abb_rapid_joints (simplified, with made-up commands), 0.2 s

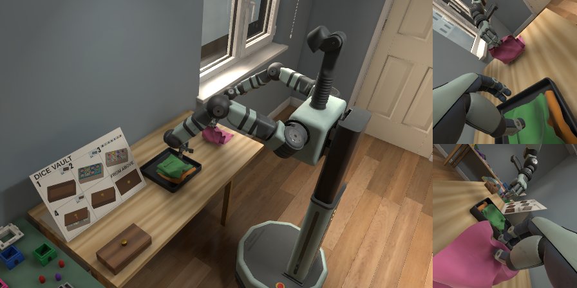R joints 100 11 18 62 -48 -33 -65, 559 -12 114, 0 37 -93, 4 93 37, 0, tips 13 35 103, 20 47 105, 5 46 104, -8 36 47. L joints 121 22 -24 80 -62 -29 -65, 518 292 143, 3 -8 -100, -34 94 -9, 40, tips 13 -13 104, 20 -66 105, 5 -66 105, -9 -33 55. Torso joints 735. Base. Camera -263 1276 1194, 41 -67 -62, -82 -57 8
T_ROB_R: MoveAbsJ [99.8,10.7,18.0,62.3,-48.3,-33.0,-64.9], v10, fine, tool0;
T_ROB_R: g_MoveTo 0.0;
T_ROB_R: Set_thumb [12.9,35.2,103.0];
T_ROB_R: Set_index [19.8,46.8,105.1];
T_ROB_R: Set_middle [4.6,45.9,104.0];
T_ROB_R: Set_ring [-8.2,36.4,46.9];
T_ROB_L: MoveAbsJ [120.9,22.1,-23.9,80.4,-62.0,-28.5,-64.6], v10, fine, tool0;
T_ROB_L: g_MoveTo 40.0;
T_ROB_L: Set_thumb [12.5,-13.2,104.4];
T_ROB_L: Set_index [19.9,-65.9,105.4];
T_ROB_L: Set_middle [5.3,-65.7,105.5];
T_ROB_L: Set_ring [-8.6,-33.5,55.4];
Set_torso [735.0];
Set_base [0.0,0.0,0.0];

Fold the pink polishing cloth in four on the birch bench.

T_ROB_R: MoveAbsJ [97.6,13.1,19.4,60.6,-50.8,-34.5,-65.2], v60, fine, tool0;
T_ROB_R: Set_thumb [14.8,47.3,98.0];
T_ROB_R: Set_index [18.6,39.3,102.1];
T_ROB_R: Set_middle [5.0,41.2,102.1];
T_ROB_R: Set_ring [-8.2,36.4,46.8];
T_ROB_L: Set_thumb [12.6,-13.0,104.4];
T_ROB_L: Set_index [19.8,-65.9,105.4];
T_ROB_L: Set_middle [5.3,-65.1,105.4];
T_ROB_L: Set_ring [-8.6,-33.4,55.4];
